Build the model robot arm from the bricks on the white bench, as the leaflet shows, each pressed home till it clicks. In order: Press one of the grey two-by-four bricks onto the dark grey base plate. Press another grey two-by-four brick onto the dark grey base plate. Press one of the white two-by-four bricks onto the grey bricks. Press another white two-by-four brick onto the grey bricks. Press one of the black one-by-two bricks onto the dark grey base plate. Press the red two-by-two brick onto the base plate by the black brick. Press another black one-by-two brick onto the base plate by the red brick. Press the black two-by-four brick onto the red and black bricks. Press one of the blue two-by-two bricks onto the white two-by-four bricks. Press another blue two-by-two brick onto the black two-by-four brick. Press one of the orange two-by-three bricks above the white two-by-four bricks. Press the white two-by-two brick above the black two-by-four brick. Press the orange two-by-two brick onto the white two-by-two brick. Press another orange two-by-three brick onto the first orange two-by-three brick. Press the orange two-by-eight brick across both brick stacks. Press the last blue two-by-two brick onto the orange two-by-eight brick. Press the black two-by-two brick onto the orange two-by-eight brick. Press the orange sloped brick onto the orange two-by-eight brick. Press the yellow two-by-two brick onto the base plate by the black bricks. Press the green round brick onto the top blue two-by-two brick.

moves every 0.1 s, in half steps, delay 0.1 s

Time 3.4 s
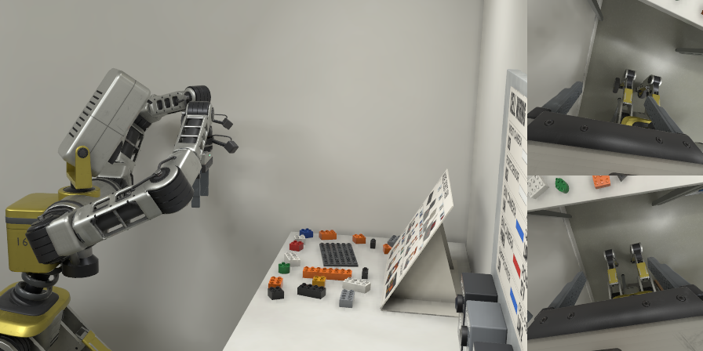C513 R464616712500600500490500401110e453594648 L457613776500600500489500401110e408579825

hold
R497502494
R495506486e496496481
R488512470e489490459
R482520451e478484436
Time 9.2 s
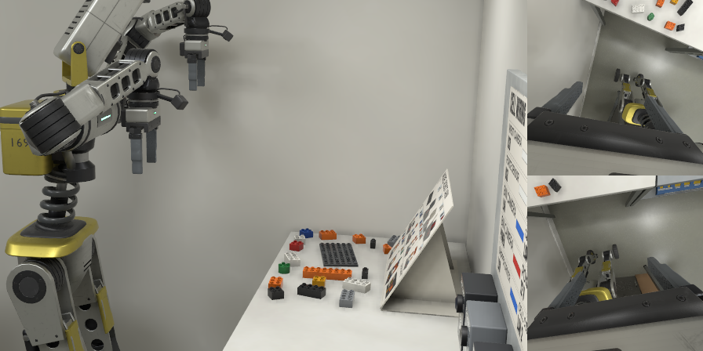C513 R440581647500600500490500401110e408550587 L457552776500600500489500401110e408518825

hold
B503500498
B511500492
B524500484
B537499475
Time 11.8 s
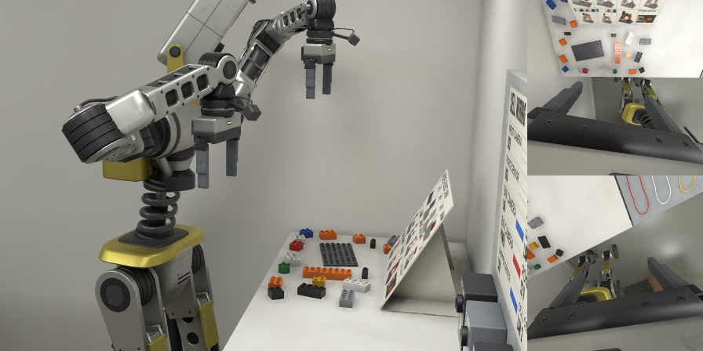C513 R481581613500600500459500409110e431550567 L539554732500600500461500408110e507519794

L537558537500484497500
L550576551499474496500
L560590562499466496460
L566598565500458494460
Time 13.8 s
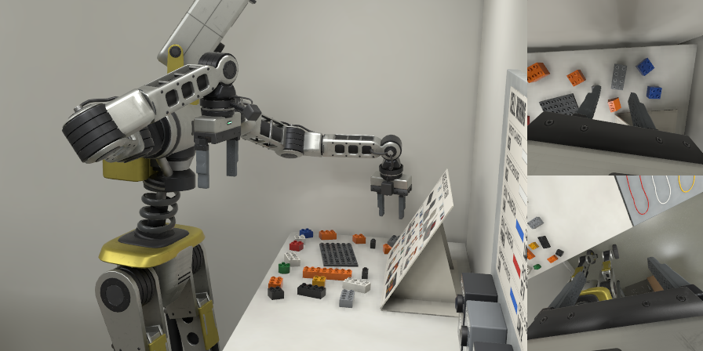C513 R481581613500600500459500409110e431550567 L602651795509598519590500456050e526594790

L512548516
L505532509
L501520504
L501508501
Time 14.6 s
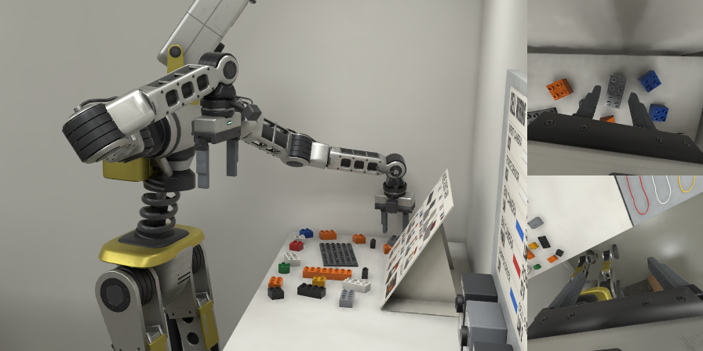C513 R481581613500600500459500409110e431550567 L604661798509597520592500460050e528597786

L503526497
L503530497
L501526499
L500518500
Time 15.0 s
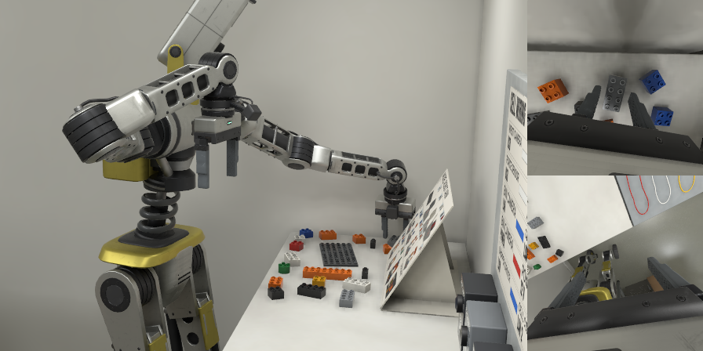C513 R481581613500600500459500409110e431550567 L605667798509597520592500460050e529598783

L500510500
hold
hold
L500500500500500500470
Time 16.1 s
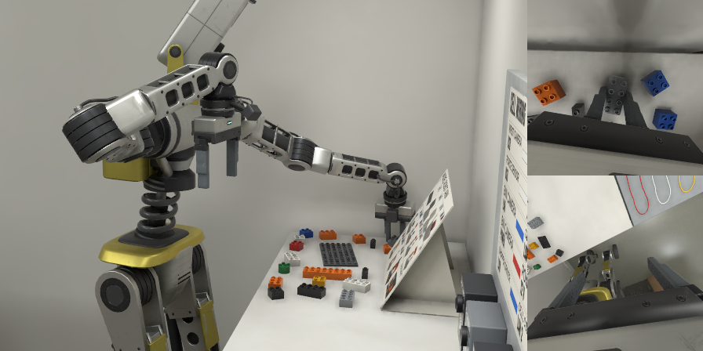C513 R481581613500600500459500409110e431550567 L605667797509597520591500460031e529599783

L476460495500498500500e473496536
L454452488500494500500
L423456482500482500500
L395466475499468501500
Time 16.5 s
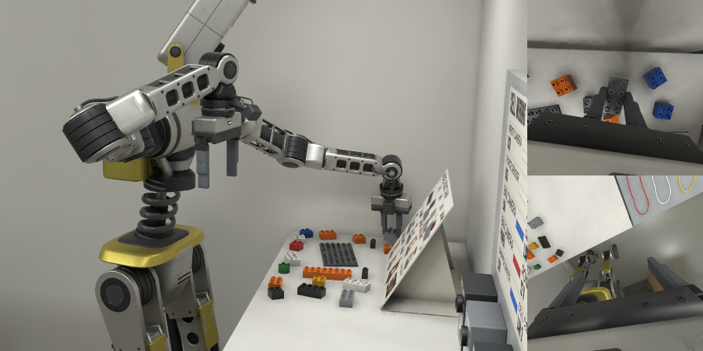C513 R481581613500600500459500409110e431550567 L598659796509597521593499463031e519596794

L382478470499462501500e436430576
L382486470500460503500e461384564
L396502474500466503500e490370539
L414516478499474501500e511388515
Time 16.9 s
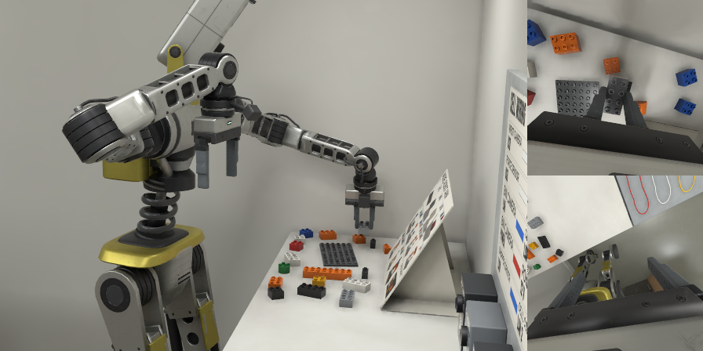C513 R481581614500600500459500409110e431550567 L574655790503597523599499489031e511574807

L441530484497484503500
L468536492
L486534497
L496522498
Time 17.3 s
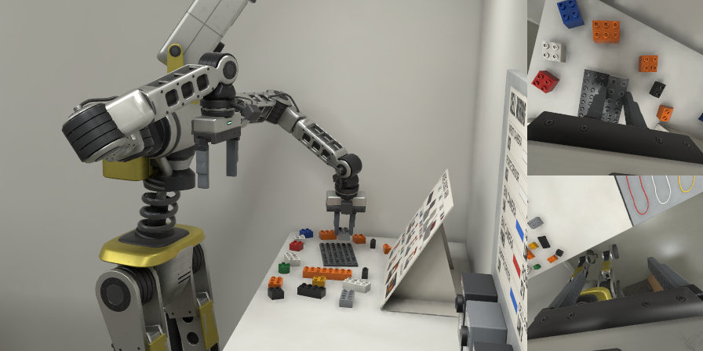C513 R481581613500600500459500409110e431550567 L563662787500598522600501498031e511571808

hold
L500502500
hold
hold
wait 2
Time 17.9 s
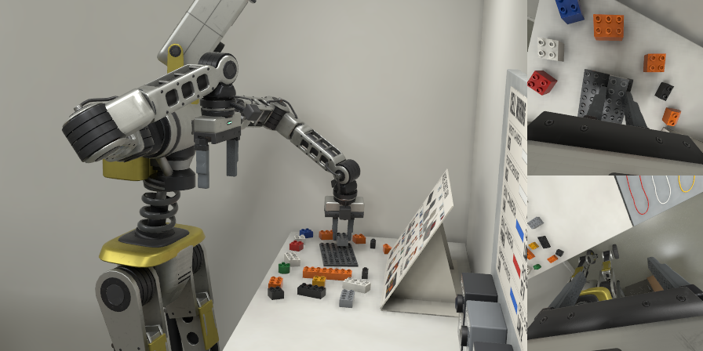C513 R481581613500600500459500409110e431550567 L563663787500597522600501498031e510573808

L500500503
hold
hold
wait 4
L500506497e493516501
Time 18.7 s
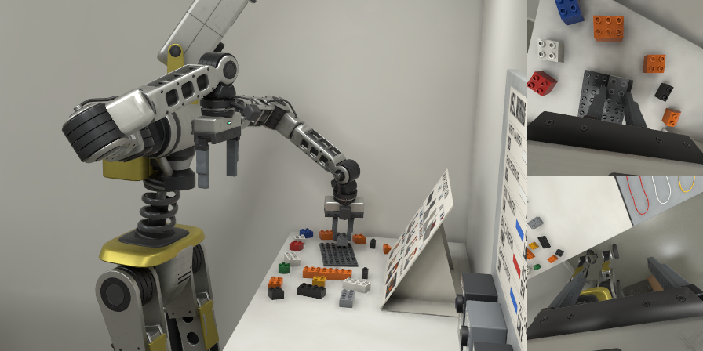C513 R481581613500600500459500409110e431550567 L563663788500597522600501498031e510573808

L500510494e490526501
L499510499500498500500e494520500
L500504500
L500504500
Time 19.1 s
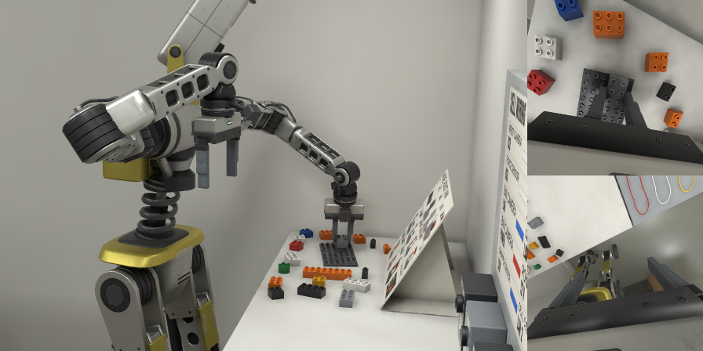C513 R481581613500600500459500409110e431550567 L563665787500598522600500499031e509577808

L500506500
L500514500
L500520500
L499528499
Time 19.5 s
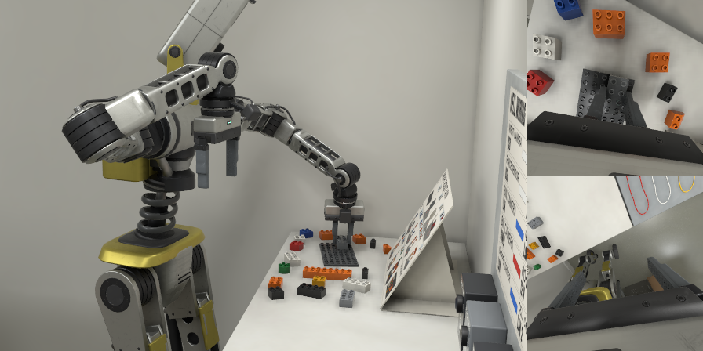C513 R480581613500600500459500409110e431550567 L563666787500597523600500499031e508579808

L499534499
L499532499
hold
hold
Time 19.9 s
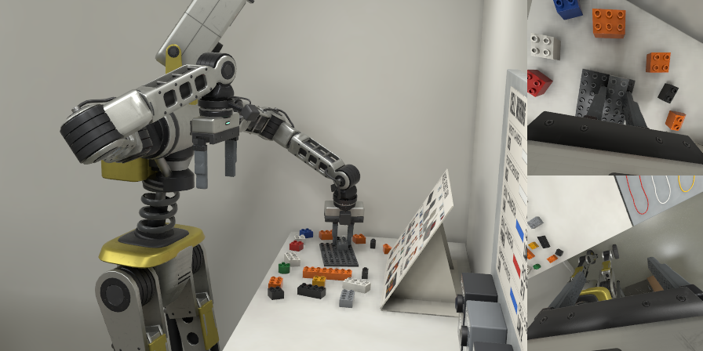C513 R480582613500600500459500409110e431550567 L563667787500597524600500499031e508581807

hold
L499514499497500500500
L500502500500500500500
L500500500
L500498500500500500519
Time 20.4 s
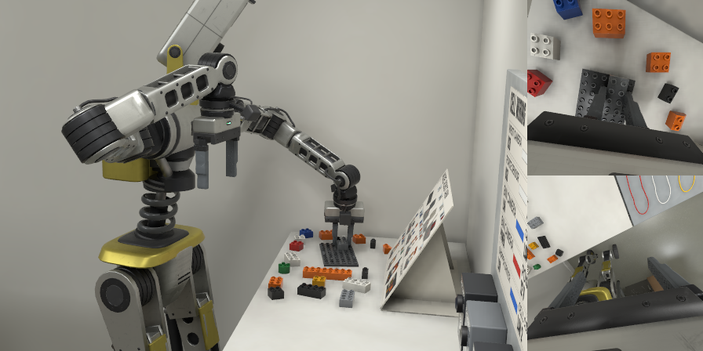C513 R481581613500600500459500409110e431551567 L563667787500597524600500499031e509580807

hold
hold
L500500500
hold
hold
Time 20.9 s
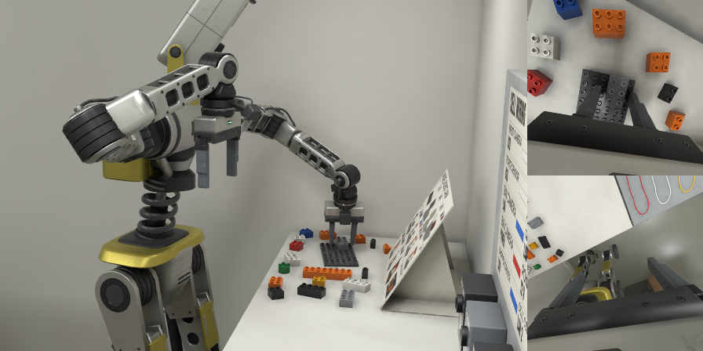C513 R481581613500600500459500409110e431550567 L563667787500597524600500499050e508580808

L499490499
L499476493
L498462472499506499500
L496456443497514500500
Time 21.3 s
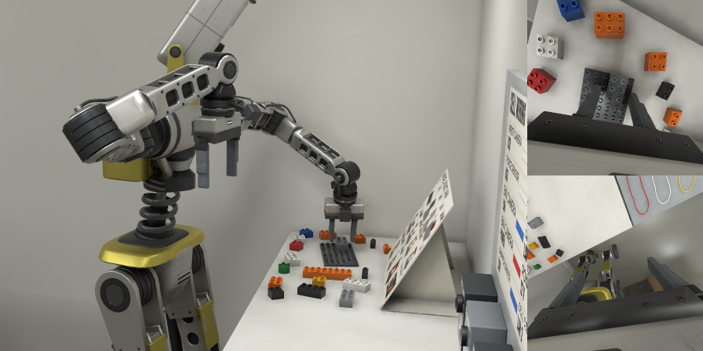C513 R481581614500600500459500409110e431550567 L563662784501597524600500497050e510575808

L495462409496532501500
L494474382494548503532
L492486365491562503500
L492492360490570504500
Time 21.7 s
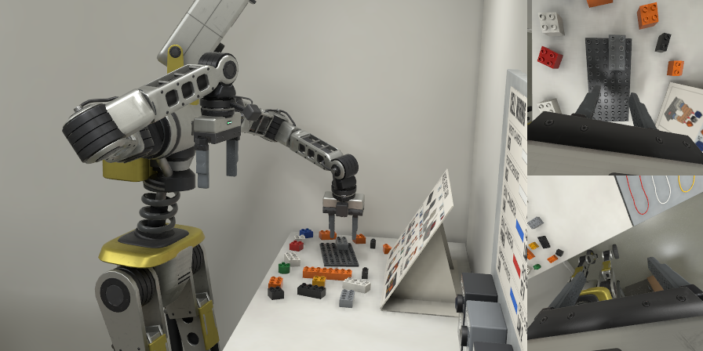C513 R481581614500600500459500409110e431550567 L561655761507598518594500465081e511587804

L491494361490576507500
L491494361491582508500
L490494360491584508500
L488494361493584510500
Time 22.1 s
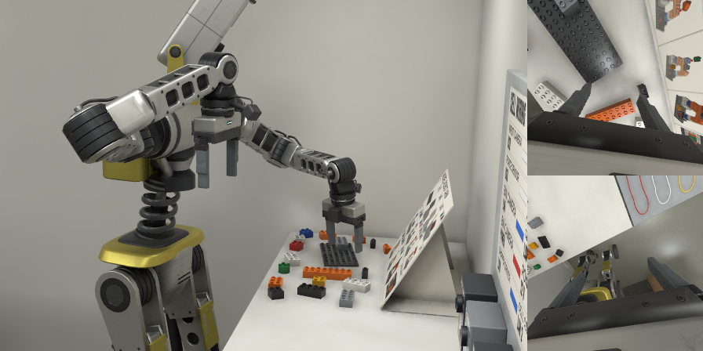C513 R481581613500600500459500409110e431550567 L559654731509599507558500418082e519602790

L488494364494580511500
L488496364497576511500e546540394
L488498367498570510500
L488504372498560510500e548506396
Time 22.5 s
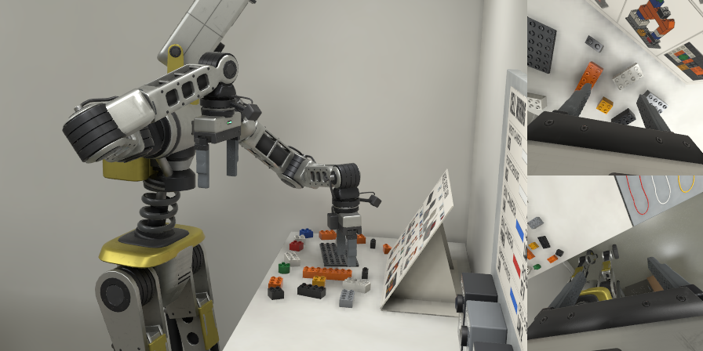C513 R481581613500600500459500409110e431550567 L556653702504600501504501400082e529611768

L490512392498544507500e539496412
L493520416498530504500
L495530445499516501500
L497534467
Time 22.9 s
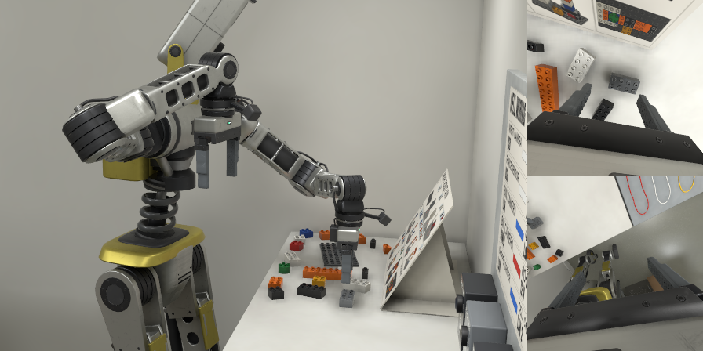C513 R481581613500600500459500409110e431550567 L555657683500600500480500402082e535611752

L498528486
L499520496
L501510501
L501504501500500500500
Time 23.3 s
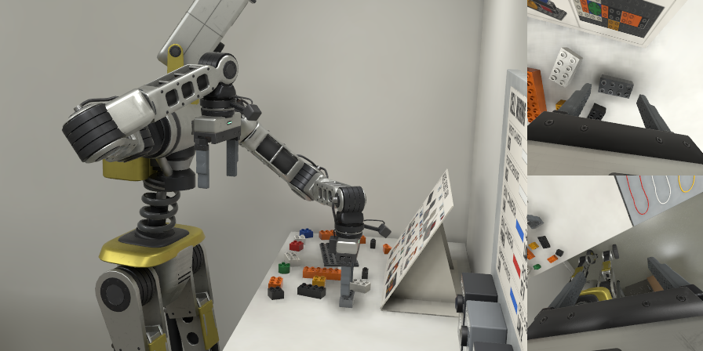C513 R481581613500600500459500409110e431550567 L554661681500600500480500402082e534612750

hold
hold
L501514499
L503526500
L501530501
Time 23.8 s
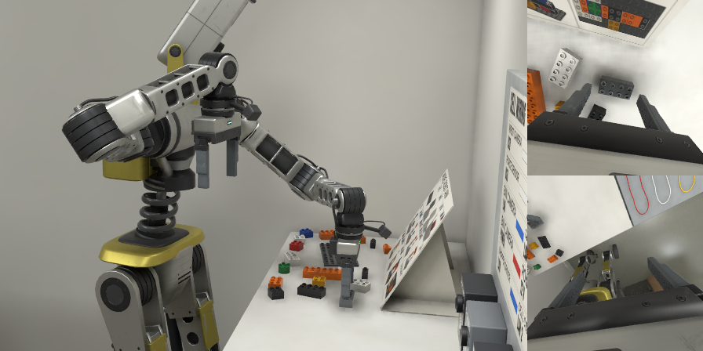C513 R481581613500600500459500409110e431550567 L555664681500600500480500402082e533613750

L500526500
L499518499
L500510500
hold
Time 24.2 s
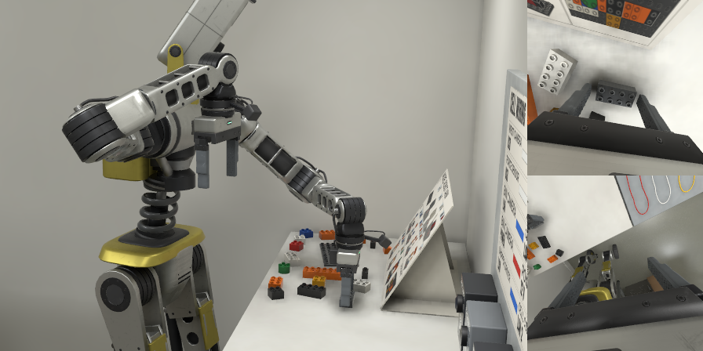C513 R481581613500600500459500409110e431550567 L555668681500600500480500402082e533613750

L501502499
L501500499500500500470
L500500500
hold
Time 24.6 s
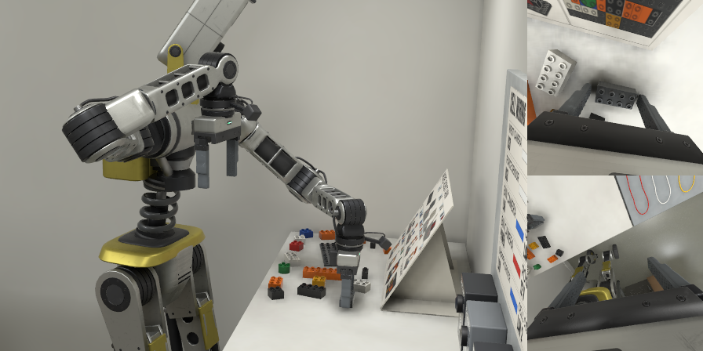C513 R481581613500600500459500409110e431550567 L555669681500600500480500402063e533613750

hold
hold
hold
L500488500
L500474506
